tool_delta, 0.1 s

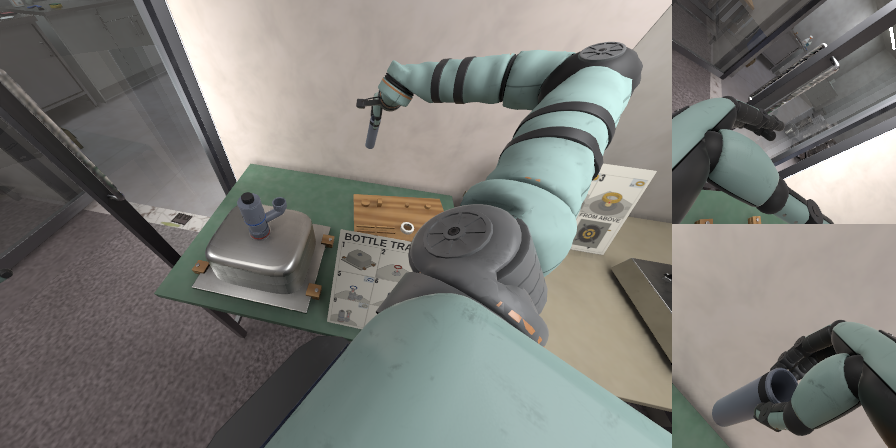R 129 325 665, -2 97 24, 3 -24 97, 25, tips 12 20 104, 18 58 105, 3 57 105. L -436 275 136, 32 -10 94, 90 -27 -33, 81, tips 13 10 103, 18 -89 104, 3 -89 105. Base. Head -46 49. Camera 708, 3 78 63, 100 -4 0

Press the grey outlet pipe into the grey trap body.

R550484488500503490486t501514496i499490497m500495498 L500500500500500500500 B500500500 E500500
